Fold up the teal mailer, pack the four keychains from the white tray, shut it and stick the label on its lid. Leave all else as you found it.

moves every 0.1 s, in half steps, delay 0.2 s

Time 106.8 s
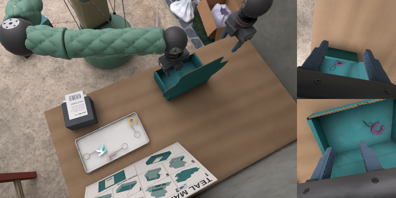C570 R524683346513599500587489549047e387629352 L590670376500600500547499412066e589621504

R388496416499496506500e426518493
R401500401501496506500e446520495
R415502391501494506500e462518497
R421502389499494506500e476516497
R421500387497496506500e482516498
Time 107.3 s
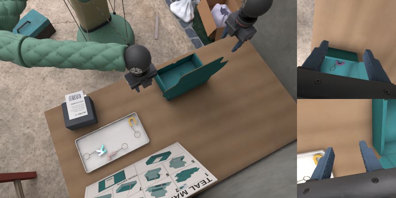C570 R495683324508600501585493553047e365631350 L590670376500600500547499412066e589621504

R421500389497496506500e488516499
R421500387499494506500e500512498
R419500385499494506500
R423502388497496506500
R425512392497498506500e523518495
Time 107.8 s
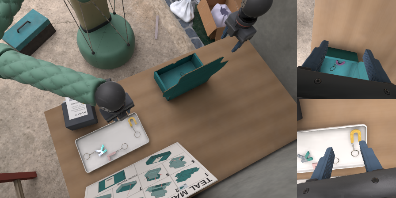C570 R473684293503600501582497557047e357633350 L590670376500600500547499412066e589621504

R430524399498498504500e525522495
R450544429498498502500e527528493
R472556462
R492538487
R500510498
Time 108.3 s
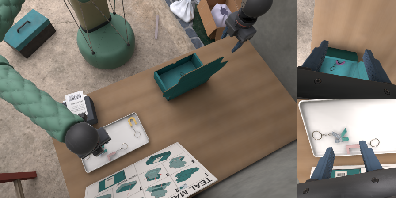C570 R456692268500600501581499559047e357638350 L590670376500600500547499412066e589621504

hold
hold
R500536502500500500505
R500572500
R500570500
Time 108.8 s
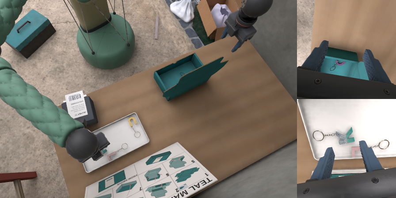C570 R455698267500600500581500559051e357640350 L590670376500600499547499412066e589621504

R500536502
R500514504
R499506506
hold
hold
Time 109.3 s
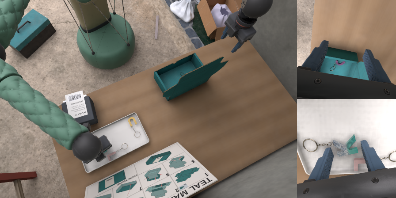C570 R455710267500600500581500559052e357646349 L590670376500600500547499412066e589621504

hold
R502496502500500500496
hold
hold
R500494502498500500496
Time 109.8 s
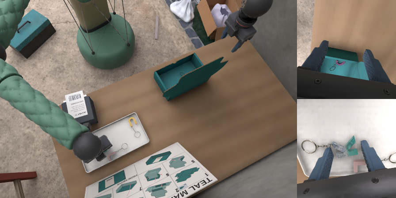C570 R455710267500600500581500559048e357646349 L590670376500600500547500412066e589621504

Re525502497
R500496502500500500496
R500496504
R500498504500500500496
hold
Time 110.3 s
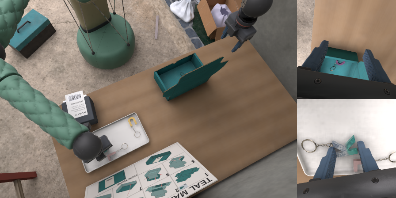C570 R455710267500600500581500559040e357645349 L590670376500600500547499412066e589621504

R500496502500500500496
hold
hold
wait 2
R500460504
R500422504
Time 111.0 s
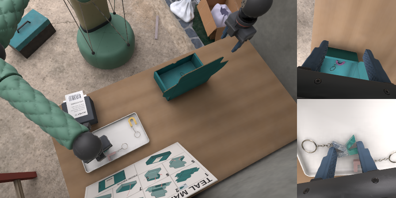C570 R455709267500600500581500559037e357645349 L590670376500600500547499412066e589621504

R501386506e528458501
R506368513
R525374539
R548402570500498498500
R565446597500496496500e518482502
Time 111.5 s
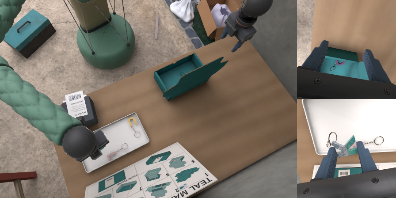C570 R458682270501600500581500559037e357634350 L590670376500600500547499412066e589621504

R575476610501496494500e516490502
R578490616501496494500e527500497
R580492621501496494500e531500498
R582494623501494494500e539500497
R582492623501496494500e543502497
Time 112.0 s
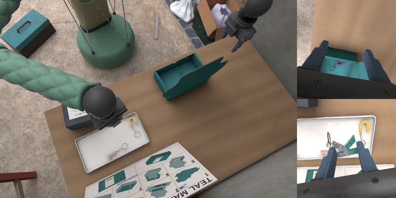C570 R477675298505600499578496562037e358629351 L590670376500600500547500412066e589621504

R582494621501496494500e551504496
R580494617501496494500e559502497
R584494615501496494500e567502498
R589494610501496492500e579500500
R597494597501496494500e590498503
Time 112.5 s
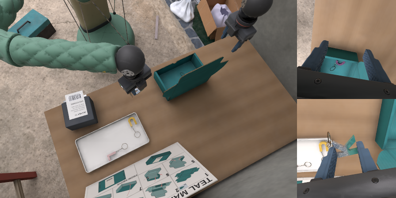C570 R499674330510599500576492565037e368627351 L590670376500600500547500412066e589621504

R610496588501496494500e608500507
R616496575501496494500e615502512
R618500569e623506517
R617512565498498498500e626514522
R607534560e620524525
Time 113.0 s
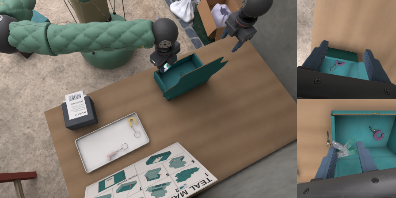C570 R532674354515599501573489567037e394625354 L590670376500600500547500412066e589621504

R578574540e591548515
R542606517e554562505
R514610502e529566497
R502592498500500498500e519562496
R502568502e518550498
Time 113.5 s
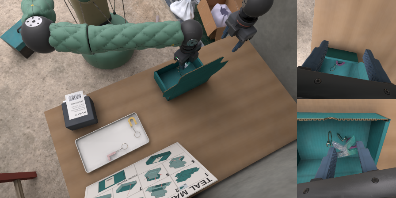C570 R548695361515599500573489568037e412634356 L590670376500600500547499412066e589621503

R503554508e522538503
R505538511
R505530509
R504512502
R498500502500500500496
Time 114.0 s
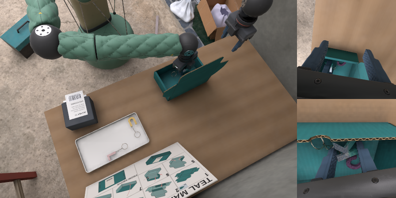C570 R550709363515599500572489568036e415641356 L590670376500600499547499412066e589621504

hold
hold
hold
hold
hold
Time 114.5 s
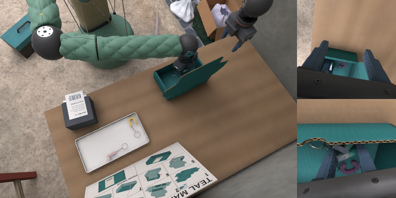C570 R549709363515599500573489568035e415641356 L590670376500600499547499412066e589621504

hold
hold
R496498498
R494498497
hold
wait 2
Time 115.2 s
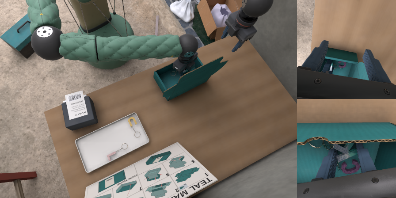C570 R549709362515599500573489568035e414641356 L590670376500600499547499412066e589621504

R498498500500500500510
R498498500500500500509
hold
hold
R498484502
R498454502
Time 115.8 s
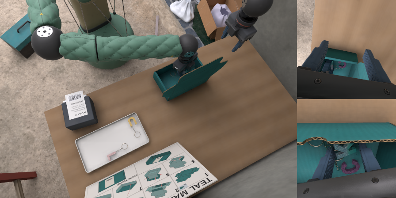C570 R549709362515599500573489568044e415641356 L590670376500600499547499412066e589621504

R490418497e500472504
R477390489500500498500e488462501
R453390476500504498500e465464494
R421420458502514500500e437474486
R396454445504528502500e418486482
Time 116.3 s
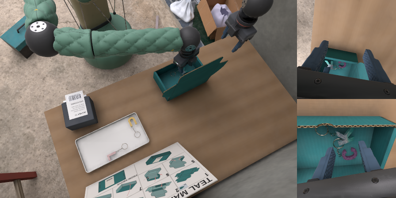C570 R546691361516599500573489568044e408631356 L590670376500600499547499412066e589621504

R385472437504546502500e409490483
R385482439505558505500e413498485
R387482440505562505500e417498490
R396484431505562505500e428500493
R410484410505564505500e446500497
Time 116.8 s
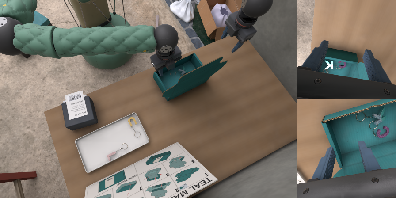C570 R518681346513599498593488536044e382626352 L590670376500600500547499412066e589621504

R430490401505562505500e470504498
R435500389503564504500e482508498
R439506388503562504500e492514497
R440508386503562504500e500518496
R440506386503564504500e506516497
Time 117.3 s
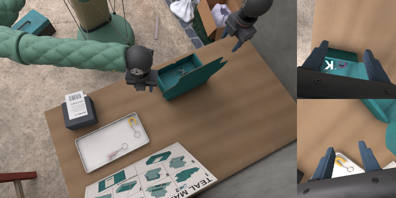C570 R497680319508600496597492477044e368626351 L590670376500600500547499412066e589621504

R439506390503562504500e517514496
R439508390503562504500e523518497
R438508385503564504500e531522496
R439514388502558502500e537522494
R443526392502544502500e547530494
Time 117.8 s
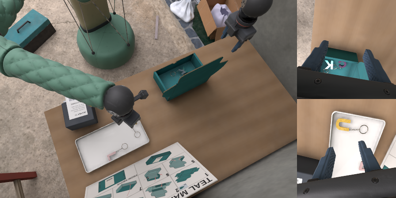C570 R480683288502600499568498426044e367628351 L590670376500600500547499412066e589621504

R453538412500526502500e547538494
R470554446500510502500e543544493
R487550476e537538494
R497526494
R500502502498500500500
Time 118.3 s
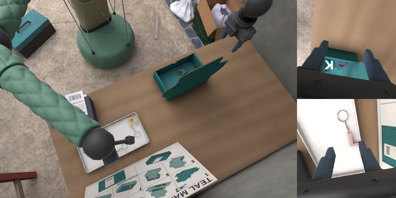C570 R468695265500600501544501410044e372635350 L590670376500600500547499412066e589621504

hold
hold
hold
hold
R503496504
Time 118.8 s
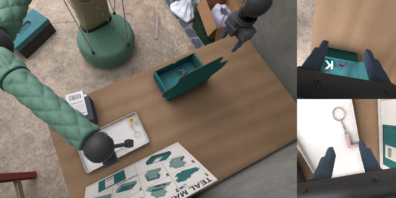C570 R467696265500600500544500410044e372635350 L590670376500600500547499412066e589621504

R505496507
hold
hold
R500502502500500500496
R500534500
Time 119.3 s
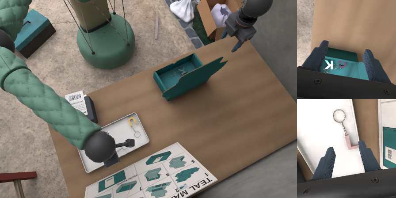C570 R468696265500600500544500410044e372635350 L590670376500600500547499412066e589621504

R500564500500500500496
R498562500
R498538500498500500496
R500516502
R500516504500500500496
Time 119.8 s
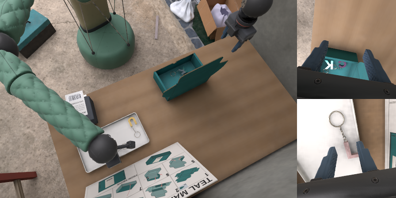C570 R468707264500600500544500410033e372641349 L590670376500600500547500412066e589621504

R500516504
R500516504502500502496
hold
hold
R497514506504500502496
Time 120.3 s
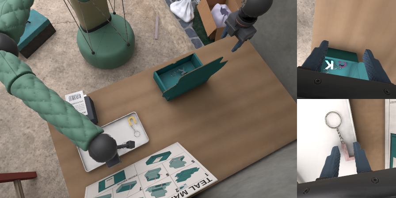C570 R468707264501600498544498410025e372641349 L590670376500600500547499412066e589621503

hold
R497514506504500502496
hold
R497514506504500500496
Re528512499
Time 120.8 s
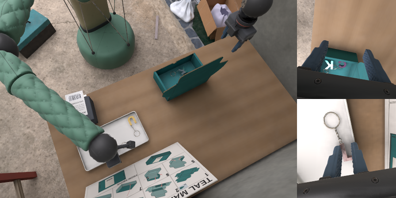C570 R469707264501600498544498410018e372641349 L590670376500600500547499412066e589621503

R497516506504500502496
hold
R497516506502500502497
hold
R497516506504500502497
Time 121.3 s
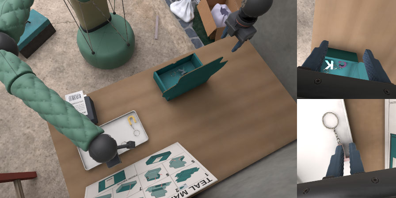C570 R469707264501600499544498410008e372640349 L590670376500600499547499412066e589621503

hold
hold
hold
R497494506502500500522
R497474506
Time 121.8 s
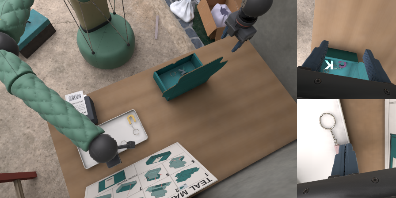C570 R469707264501600499544499410000e373640349 L590670376500600500547499412066e589621503

R495464509
R492462513 L497494506500500500500
R492466513 L499494506
R493472511
R497484510
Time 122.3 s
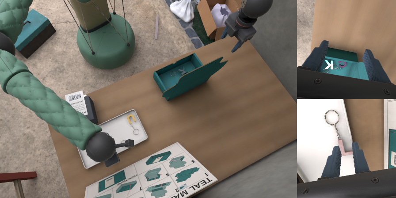C570 R467701266501600500544499410022e370638349 L590670376500600500547500412066e589621504

hold
R500496502
hold
hold
hold
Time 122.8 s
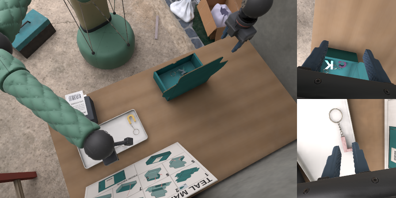C570 R467699267501600500544500410022e369637349 L590670376500600500547500412066e589621504

hold
R500494504
hold
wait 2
R493522509500504502500e518516498
R490546515500508502500e508526499
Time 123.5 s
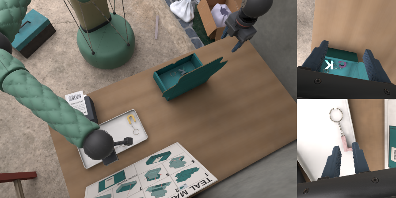C570 R467699267500600500544500410022e368637349 L590670376500600500547500412066e589621504

R490546513500506500500e510526497
R497528508e521522496
R501514504
R501510504
R500504502
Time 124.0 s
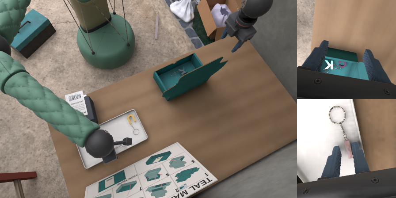C570 R465709269500600500541500409022e366640349 L590670376500600500547500412066e589621504

R500498502
hold
hold
R500496502500500500496
hold
R500496504500500500496
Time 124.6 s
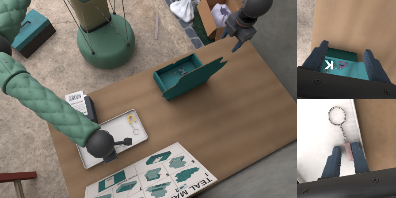C570 R465710269500600500541500409018e366640349 L590670376500600500547500412066e589621504

hold
R500494502500500500496
hold
R502496502498500500497
hold
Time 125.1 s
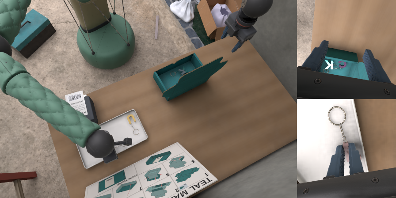C570 R465710269500600500541500409010e366640349 L590670376500600500547500412066e589621504

R500496504
hold
R500496504500500500497
hold
R500496502
